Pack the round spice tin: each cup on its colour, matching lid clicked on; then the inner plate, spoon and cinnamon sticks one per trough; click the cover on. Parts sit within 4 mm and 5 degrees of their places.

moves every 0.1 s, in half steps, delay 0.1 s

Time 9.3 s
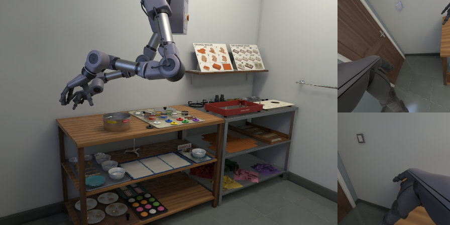C514 R346593685440576475449488585072t515488623i526605625m505544574r489540567l473538560e461524683 L397561558500600500599500485096t515512623i526395624m505394625r484394622l460398603e501518538

R531490555469522531500
R535488552469520531500
R537486549466518531500
R540484548463516532500
R545482546460512530500
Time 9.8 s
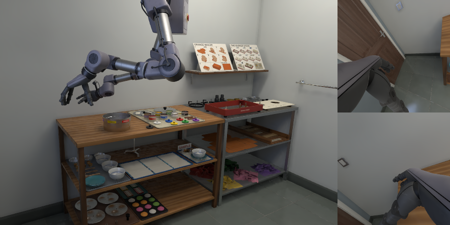C514 R355589699417546470468504595072t515488623i526605625m505544574r489540567l473538560e474528689 L397561558500600500599500485096t515512623i526395624m505394625r484394622l460398603e501518538

R548482541458508529500
R550480538459506527500
R550478533456504525500
R554478531452502523500
R554478526451498521500
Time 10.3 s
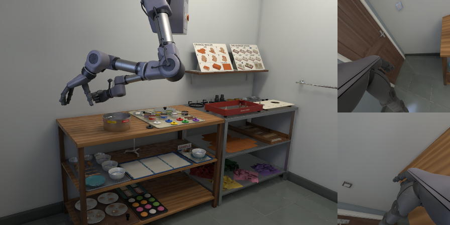C514 R367582710407510464469534589072t515488623i526605625m505544574r489540567l473538560e489530695 L397561558500600500599500485096t515512623i526395624m505394625r484394622l460398603e501518538

R554480522451496518500e557498521
R555480520451496513500e556496518
R556482516451494509500e557492521
R555482513449492505500e556490523
R555484508448492503500e556488523
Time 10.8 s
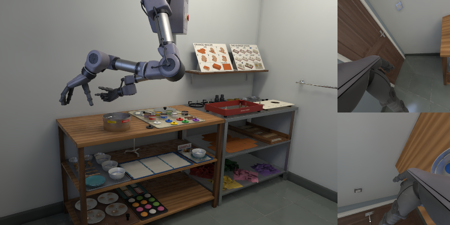C514 R383576715409482462460565564072t515488623i526605625m505544574r489540567l473538560e504529702 L397561558500600500599500485096t515512623i526395624m505394625r484394622l460398603e501518538

R554488506448492498500
R553492505451492493500
R555494504451492488500
R561502502454492483500
R568510506458490476500
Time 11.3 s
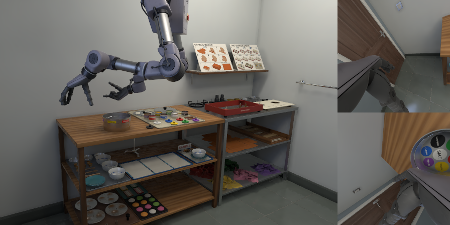C514 R398574717410471467462589524072t515488623i526605625m505544574r489540567l473538560e519525708 L397561558500600500599500485096t515512623i526395624m505394625r484394622l460398603e501518538

R574520512464490470500
R589534521472488461500
R617552537484484447500
R644568562500480436500
R658570586515478433500
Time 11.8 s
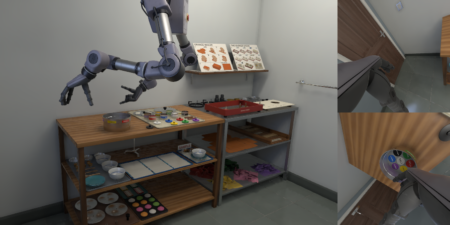C514 R425585723408499461499600499072t515488623i526605625m505544574r489540567l473538560e534515721 L397561558500600500599500485096t515512623i526395624m505394625r484394622l460398603e501518537

R660560603526476434500
R654542613531476437500
R649526622536478437500
R640508621536480440500
R636494621535484442500
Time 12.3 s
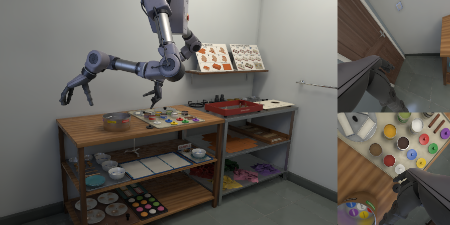C514 R468599752436561452553579529072t515488623i526605625m505544574r489540567l473538560e540494742 L397561558500600500599500485096t515512623i526395624m505394625r484394622l460398603e501518537

R624480614535488446500
R613468608536490449500
R597462597535492455500
R580460582533494462500
R567462568531494469500
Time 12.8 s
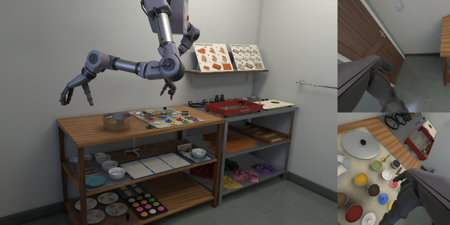C514 R500592782477594474576534555072t515488623i526605625m505544574r489540567l473538560e538476756 L397561558500600500599500485096t515512623i526395624m505394625r484394622l460398603e501518537

R552464555527496476500
R539468545524496479500
R528472536521496484500
R523476529516496488500
R517480523512496491500
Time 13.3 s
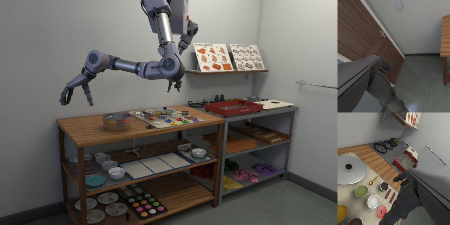C514 R513584796497600496578505563072t515488623i526605625m505544574r489540567l473538560e536467761 L397561558500600500599500485096t515512623i526395624m505394625r484394622l460398603e501519538

R510488515508498493500
R505494507506500497500
R502496504
hold
hold
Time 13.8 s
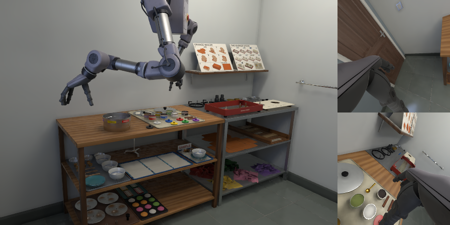C514 R515581800501600502577498564072t515488623i526605625m505544574r489540567l473538560e534465762 L397561558500600500599500485096t515512623i526395624m505394625r484394622l460398603e501519538

hold
R500504500 L500502500
R500512500e501514498 L500512500e500512500
R501528498e496526502 L500528500e500528500
R500542500e504546498 L500542500e500542500
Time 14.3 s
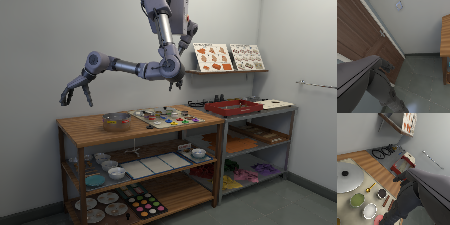C514 R515583800501600502577498564072t515488623i526605625m505544574r489540567l473538560e535466761 L397563558500600500599500485096t515512623i526395624m505394625r484394622l460398603e501519538

R500552500e516566484 L500550500e501544505
R498550499e513564485 L500550500e501544505
R500546500e507552492 L500546500e501542503
R500540500e501540498 L500538500e500540500
R500538500e498536503 L500538500e499540497
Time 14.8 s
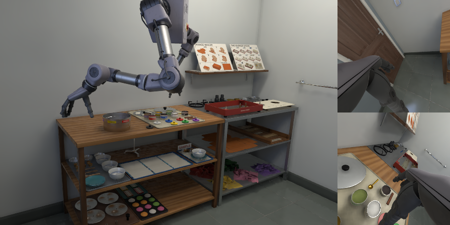C514 R515596800501600502577498564072t515488623i526605625m505544574r489540567l473538560e537481759 L397576558500600500599500485096t515512623i526395624m505394625r484394622l460398603e501531539

R500538500e498538503 L500538500e500540500
R500536500e493530508 L500534500e499538497
R500524500e478504522 L500522500e498534492
hold
hold
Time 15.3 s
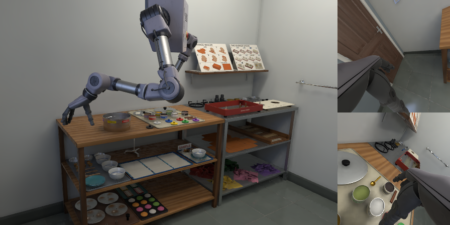C514 R515605800501600502577498564072t515488623i526605625m505544574r489540567l473538560e535489761 L397584558500600500599500485096t515512623i526395624m505394625r484394622l460398603e501541538

hold
hold
L500502500
R494502503t500503501i500497501
R474508508t500506501i499494501
